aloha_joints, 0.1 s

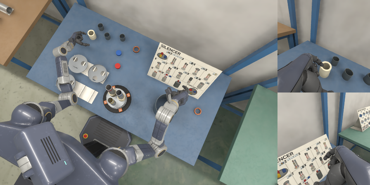R joints 51 48 -37 112 23 -96 74, 546 -325 336, 53 37 -77, 57 -82 0, 45, tips 15 6 125, 15 87 126, 6 43 74, -10 40 66, -21 39 59. L joints 17 28 19 74 25 -54 19, 632 383 114, 52 -50 -70, -69 -72 1, 50, tips 15 -2 124, 15 -92 125, 6 -43 74, -10 -40 66, -22 -39 59. Torso joints 589. Base. Camera 272 -223 1260, 16 8 -98, 46 -89 1
[0.295, 0.492, 0.332, 1.284, 0.434, -0.947, 0.327, 0.52, 0.015, -0.002, 0.124, 0.015, -0.092, 0.125, 0.006, -0.043, 0.074, -0.010, -0.040, 0.066, -0.022, -0.039, 0.059, 0.889, 0.843, -0.650, 1.962, 0.406, -1.668, 1.289, 0.47, 0.015, 0.006, 0.125, 0.015, 0.087, 0.126, 0.006, 0.043, 0.074, -0.010, 0.040, 0.066, -0.021, 0.039, 0.059, 0.589, 0.000, 0.000, 0.000]

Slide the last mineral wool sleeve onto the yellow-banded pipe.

[0.280, 0.534, 0.356, 1.200, 0.309, -0.834, 0.453, 0.53, 0.015, -0.002, 0.124, 0.015, -0.091, 0.125, 0.006, -0.043, 0.074, -0.010, -0.040, 0.065, -0.022, -0.039, 0.059, 0.889, 0.843, -0.650, 1.962, 0.406, -1.668, 1.289, 0.47, 0.015, 0.006, 0.125, 0.015, 0.088, 0.126, 0.006, 0.043, 0.073, -0.010, 0.040, 0.066, -0.022, 0.039, 0.060, 0.589, 0.000, 0.000, 0.000]
